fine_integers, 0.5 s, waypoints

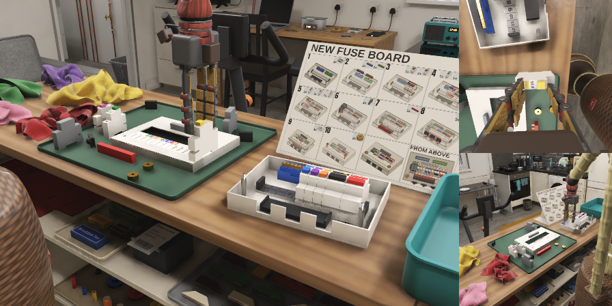R 521 -101 159, -1 1 -100, -95 -30 0, 44. Base. Camera 24 -811 480, 58 70 -42, 77 -63 0
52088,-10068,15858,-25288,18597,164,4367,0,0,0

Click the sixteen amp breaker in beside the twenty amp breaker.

62063,-24106,15881,-25949,17746,4,2985,-5,21,1
